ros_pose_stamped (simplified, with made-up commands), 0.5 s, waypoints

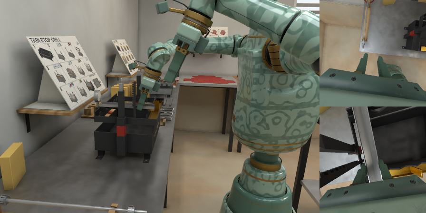R 530 76 213, 31 0 -95, 0 -100 0, 36. L 397 432 388, 39 2 -92, -10 -99 -7, 28. Base. Camera 365 1053 484, 9 -96 -27, -99 -10 3
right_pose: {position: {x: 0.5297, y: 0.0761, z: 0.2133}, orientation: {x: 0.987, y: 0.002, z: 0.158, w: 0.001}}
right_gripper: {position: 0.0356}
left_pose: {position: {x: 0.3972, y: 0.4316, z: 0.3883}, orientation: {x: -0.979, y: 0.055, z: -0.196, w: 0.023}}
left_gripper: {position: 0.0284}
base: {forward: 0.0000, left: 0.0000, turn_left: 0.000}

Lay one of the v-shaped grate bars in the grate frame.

right_pose: {position: {x: 0.5343, y: 0.0758, z: 0.1902}, orientation: {x: 0.987, y: 0.002, z: 0.160, w: 0.001}}
right_gripper: {position: 0.0004}
left_pose: {position: {x: 0.3972, y: 0.4315, z: 0.3884}, orientation: {x: -0.979, y: 0.055, z: -0.196, w: 0.023}}
